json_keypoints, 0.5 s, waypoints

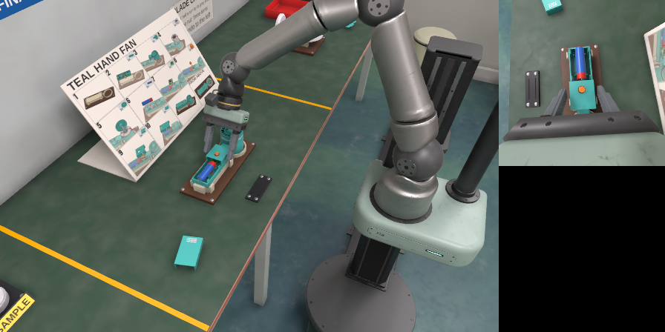R 190 -478 62, 48 0 -88, 0 -100 0, 58. Base. Camera 880 -61 775, -65 -31 -69, -43 90 0
{"arm": {"points": [132.0, -478.2, 167.4, 189.9, -439.0, 62.2, 190.1, -517.2, 62.3]}, "base": [0.0, 0.0, 0.000]}

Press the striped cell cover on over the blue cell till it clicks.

{"arm": {"points": [189.1, -463.7, 204.9, 247.0, -419.3, 99.7, 247.2, -508.5, 100.0]}, "base": [-0.5, 0.0, 0.000]}
